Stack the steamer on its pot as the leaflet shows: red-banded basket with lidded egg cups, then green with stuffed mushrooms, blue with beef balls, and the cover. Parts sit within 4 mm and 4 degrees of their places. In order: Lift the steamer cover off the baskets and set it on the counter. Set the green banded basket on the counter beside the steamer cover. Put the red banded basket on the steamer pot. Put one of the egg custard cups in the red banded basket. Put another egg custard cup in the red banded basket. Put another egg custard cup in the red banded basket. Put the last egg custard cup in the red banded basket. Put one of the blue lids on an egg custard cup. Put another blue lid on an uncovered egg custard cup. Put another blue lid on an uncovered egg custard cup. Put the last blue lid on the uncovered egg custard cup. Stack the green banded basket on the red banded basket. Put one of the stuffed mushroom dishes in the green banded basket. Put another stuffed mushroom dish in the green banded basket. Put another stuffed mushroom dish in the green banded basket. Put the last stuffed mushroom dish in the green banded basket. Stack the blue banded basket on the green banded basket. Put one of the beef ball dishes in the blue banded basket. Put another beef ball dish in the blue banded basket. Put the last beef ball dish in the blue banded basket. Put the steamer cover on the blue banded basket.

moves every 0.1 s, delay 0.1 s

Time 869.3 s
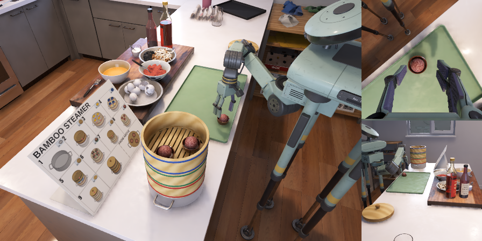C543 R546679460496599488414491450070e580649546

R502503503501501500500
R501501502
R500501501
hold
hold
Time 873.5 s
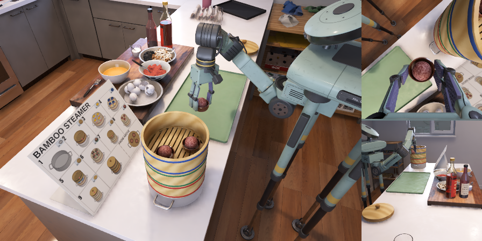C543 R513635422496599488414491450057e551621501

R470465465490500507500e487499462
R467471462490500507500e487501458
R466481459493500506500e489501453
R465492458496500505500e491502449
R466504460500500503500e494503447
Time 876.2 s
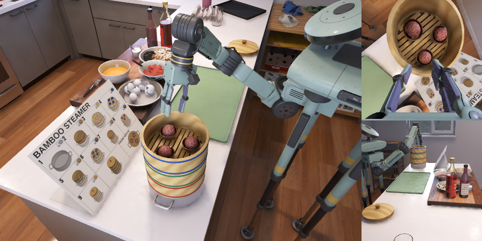C543 R491622400483596477416474453048e543621471

R524510552505501498500
R524511551505501498500
R524512552506502498500
R524512553507502499500e519501546
R524511552507501499500e525498545
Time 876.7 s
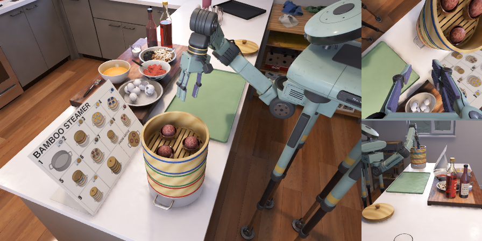C543 R503627426483597485415478453048e547624497

R525510552506501499500e529497544
R525511551506501499500e531499542
R524511552506502499500e535499540
R524511551507502499500e538498536
R524511552508501499500e541497533
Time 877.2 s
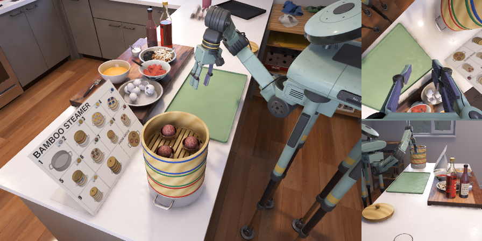C543 R516633452482598495413482453048e562624520

R524511551508501498500e544497530
R524510552508501498500e546498527
R524510552508501498500e548499524
R524510551508502498500e549499521
R524511551508502498500e550501518
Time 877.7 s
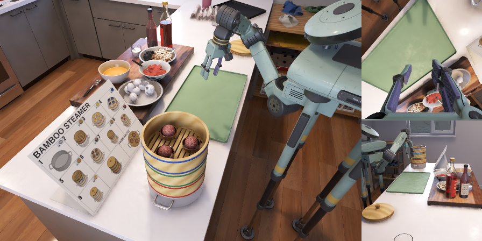C543 R529639478483598509412489453048e586624536

R524511552507501499500e551505517
R524511552505501500500e550510516
R524510550504501500500e548513514
R524510550504501501500e547516512
R524510551504502501500e552513506
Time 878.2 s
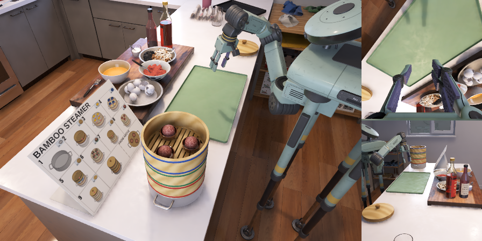C543 R542644505484597519411495454048e612628544

R524510551504502501500e560505497
R524510550505501501500e559503491
R524510549505501501500e555503488
R524511550504501501500e547509490
R524511551504501501500e545508487
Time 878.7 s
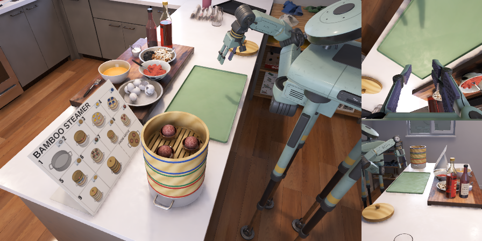C543 R555650530483595527410496456048e641632543

R524511551504501501500e538513490
R524510550504502501500e531519494
R524510551504502502500e529516491
R524511552504501502500e530511487
R524510551505501501500e525511489
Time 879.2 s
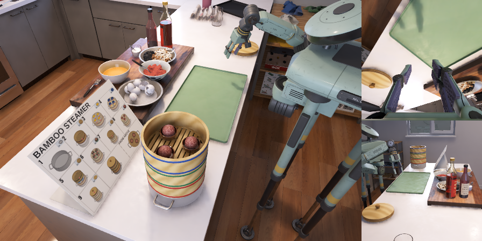C543 R568655557481593533409497458048e660640538

R524510550505501501500
R524511551504501501500
R524510551504502501500
R523510551505502501500
R524511551505501502500
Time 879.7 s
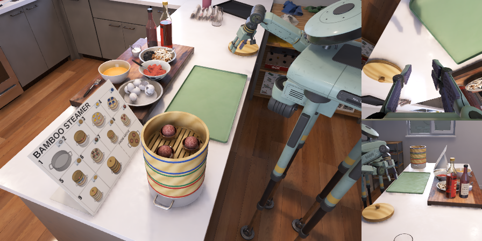C543 R580660580480590538409498459048e669648535

R523511550504501502500
R523511551504502501500
R522510551505502501500
R523510551505501501500
R523510550505501501500
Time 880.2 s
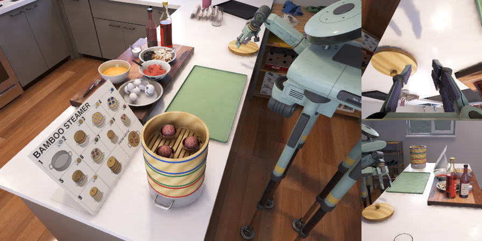C543 R594666609480586546408499461048e672655535

R523511551505502501500
R522510550505502502500
R521510548504501502500
R518508543504501501500
R511505529
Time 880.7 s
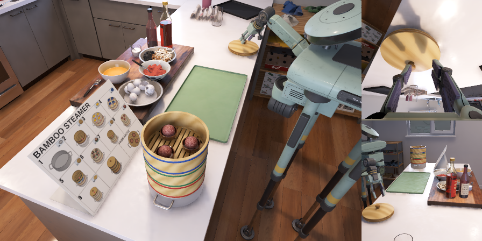C543 R607672634479583552407499463048e670660538

R506503517
R502501508
R500500504501500501500
R499500502
hold
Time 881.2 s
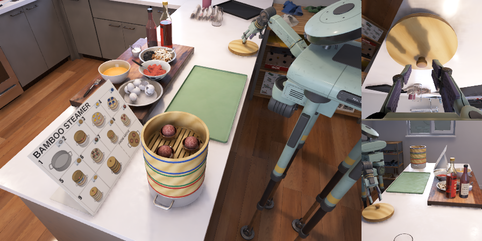C543 R611673643479581554407500463048e668661540

R500500501
hold
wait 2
R499503502
R498506504
R496512508
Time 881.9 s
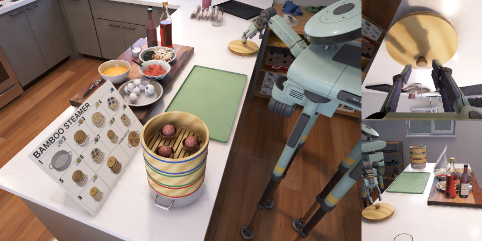C543 R611674644478581555407500463048e667662540

R495515511
R496514509
R497510506501501500473
R498505503
R499502502
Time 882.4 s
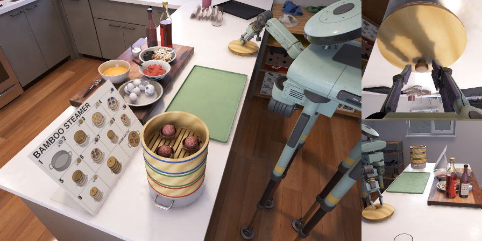C543 R609680648478581555407500464048e665664542

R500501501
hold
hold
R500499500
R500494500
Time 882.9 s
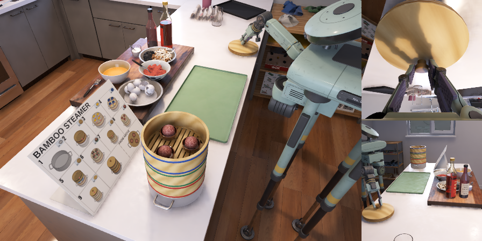C543 R609680648479580555407500464031e665665542

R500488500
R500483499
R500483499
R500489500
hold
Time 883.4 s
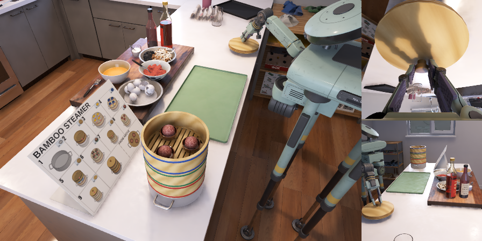C543 R609675648479581555407500464031e664661542

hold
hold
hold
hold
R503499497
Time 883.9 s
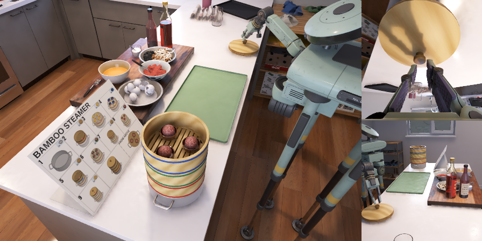C543 R609674648479580555407500464021e663661542

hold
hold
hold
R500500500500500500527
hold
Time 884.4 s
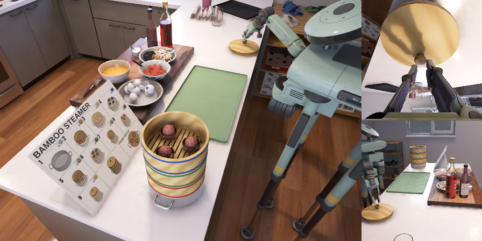C543 R610674647479580555407500464021e664661542

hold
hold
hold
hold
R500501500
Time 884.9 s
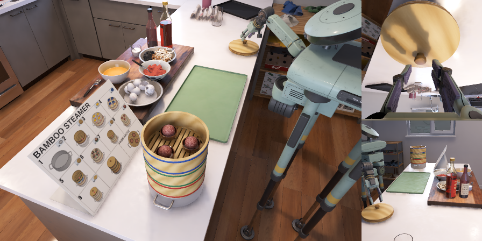C543 R610674647479580555407500464048e664661542

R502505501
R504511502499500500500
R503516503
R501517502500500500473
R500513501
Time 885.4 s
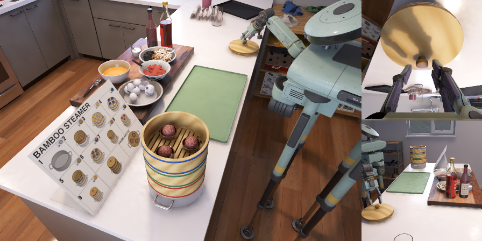C543 R611677648479581555407500464048e665663542

R500506500
hold
hold
hold
R500500500
